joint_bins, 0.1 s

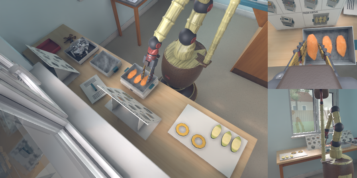R joints 2 -23 36 122 15 21 -23, 473 9 883, 41 8 -91, 14 -99 -2, 46. Torso joints 55. Base. Camera 851 485 1780, -25 -45 -86, -76 64 -11

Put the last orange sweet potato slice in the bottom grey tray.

128 128 128 128 128 128 128 85 128 128 128 128
